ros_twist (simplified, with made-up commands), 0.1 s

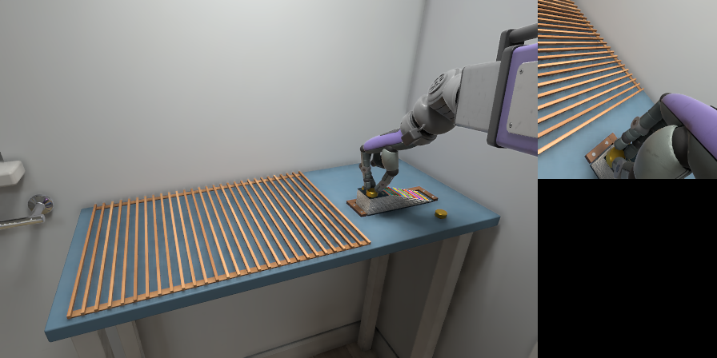R 650 -195 73, 1 0 -100, 94 33 1, 6, tips 15 37 122, 24 58 122, 7 58 123, -8 31 78, -18 32 71. Base. Camera 147 208 396, 84 -29 -45, -33 -94 -1

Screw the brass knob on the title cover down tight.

twist: {linear: {x: 0.000, y: 0.000, z: 0.000}, angular: {x: 0.01, y: 0.02, z: -0.84}}
gripper: {position: 0.008}
thumb: {thumb_x: 0.000, thumb_y: 0.000, thumb_z: 0.000}
index: {index_x: 0.000, index_y: 0.000, index_z: 0.000}
middle: {middle_x: -0.004, middle_y: 0.012, middle_z: 0.001}
ring: {ring_x: 0.000, ring_y: 0.000, ring_z: 0.000}
little: {little_x: 0.000, little_y: 0.000, little_z: 0.000}
cmd_vel: {linear: {x: 0.000, y: 0.000}, angular: {z: 0.00}}
